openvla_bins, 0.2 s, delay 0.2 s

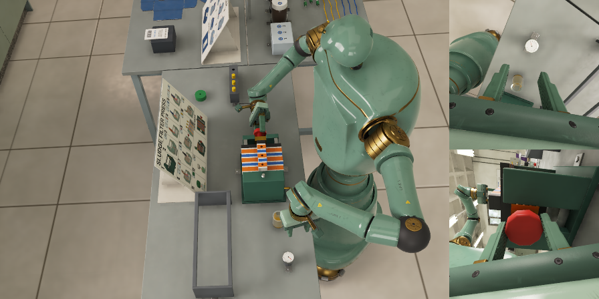R 142 -64 1855, 1 82 -57, -26 56 79, 51. L 231 254 1451, 7 58 81, -96 26 -10, 46. Base. Camera 1584, -7 -58 -81

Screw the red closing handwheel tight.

127 128 128 127 61 175 152 128 128 128 128 128 128 106 128 128 128
